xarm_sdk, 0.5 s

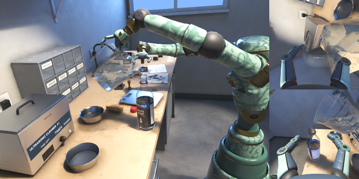R 516 155 277, -17 98 -12, 98 18 0, 52, tips 0 -32 96, 0 31 97. L 611 298 363, 77 21 -60, -58 -16 -80, 40, tips 0 28 96, 0 -22 96. Camera 312 976 519, 26 -88 -41, -96 -25 -7
right.set_servo_cartesian([515.6, 155.1, 277.1, 180.0, -83.0, 100.2])
right.set_gripper_position(533)
right.move_thumb(0.0, -31.8, 96.2)
right.move_index(0.0, 31.2, 96.6)
left.set_servo_cartesian([610.6, 297.9, 362.5, -127.1, -0.1, -74.9])
left.set_gripper_position(406)
left.move_thumb(0.0, 28.4, 95.6)
left.move_index(0.0, -22.2, 95.6)

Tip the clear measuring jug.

right.set_servo_cartesian([515.5, 154.8, 277.2, 179.9, -83.0, 100.2])
right.set_gripper_position(534)
right.move_thumb(0.0, -31.8, 96.9)
right.move_index(0.0, 31.1, 96.8)
left.set_servo_cartesian([610.3, 297.9, 363.3, -127.1, -0.1, -74.9])
left.set_gripper_position(257)
left.move_thumb(0.0, -9.2, 77.4)
left.move_index(0.0, 22.3, 60.8)
